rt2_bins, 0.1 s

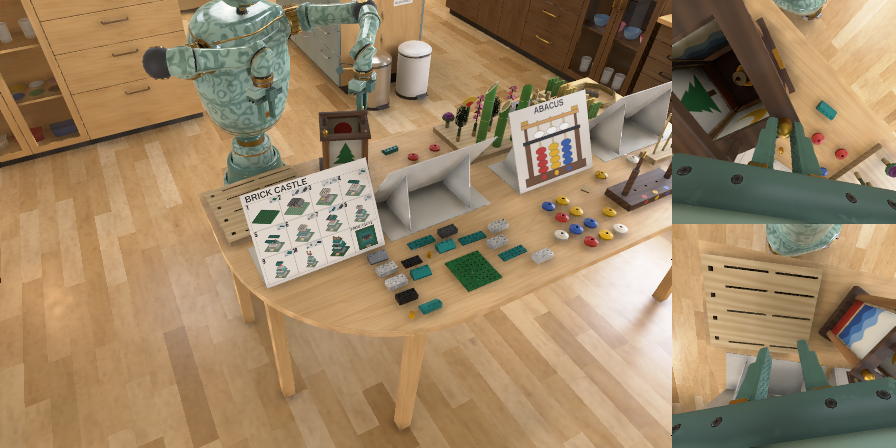R 406 -206 334, 1 0 -100, -1 100 0, 32. L 532 129 267, -1 1 -100, -12 99 1, 17. Base. Camera 1551 -1108 1209, -50 53 -69, 74 67 -2

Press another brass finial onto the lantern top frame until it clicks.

0 128 128 128 128 128 128 181 128 128 126 128 128 128 254 128 128 128
